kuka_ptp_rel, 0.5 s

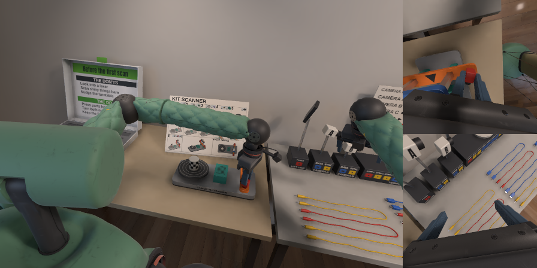R joints 115 85 -90 107 -108 102 -135, 653 -711 255, 32 -35 -88, -53 -84 14, 110. L joints 102 -3 -86 97 102 -91 -13, 545 -331 129, 0 0 -100, -91 41 0, 21. Torso joints 477. Base. Camera -105 -267 679, 85 16 -50, 21 -98 6

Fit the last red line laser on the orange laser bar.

L: PTP_REL {A1 -0.30, A2 -0.01, A3 -0.25, A4 0.12, A5 -0.32, A6 0.21, A7 0.07}
L: GRIP(15.0)
